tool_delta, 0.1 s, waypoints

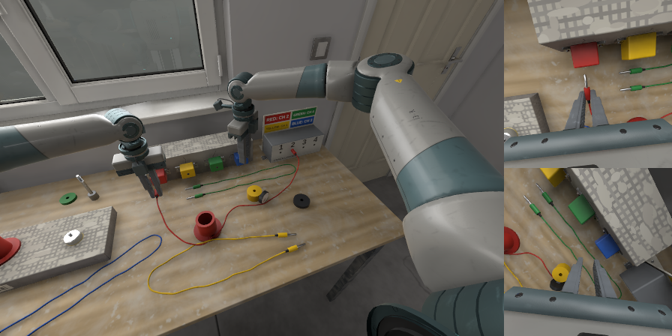R -26 489 587, 0 100 0, 43 0 90, 24. L -322 531 452, 0 100 0, 94 0 34, 12. Base. Camera 591, 0 68 73, 100 0 0

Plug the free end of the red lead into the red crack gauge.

R500500500 L510506502500500500488 B500500501
